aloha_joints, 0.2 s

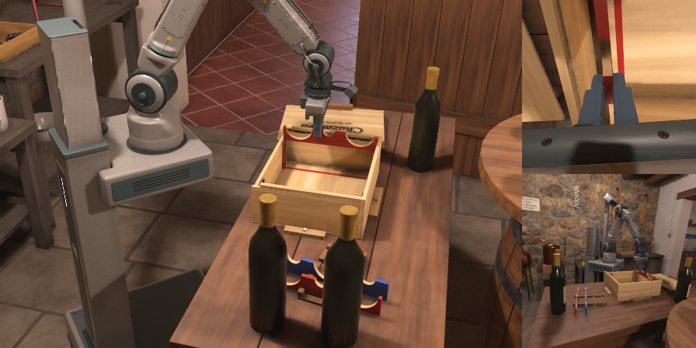R joints 42 22 7 118 12 39 1, 440 -222 138, 12 13 -98, -69 -70 -18, 8. Torso joints 515. Base. Camera -449 -1513 913, 42 76 -50, 88 -48 0
[0.727, 0.392, 0.128, 2.056, 0.205, 0.680, 0.011, 0.07, 0.515, 0.000, 0.000, 0.000]

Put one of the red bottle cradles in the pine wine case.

[0.727, 0.401, 0.128, 2.060, 0.206, 0.666, 0.007, 0.00, 0.515, 0.000, 0.000, 0.000]
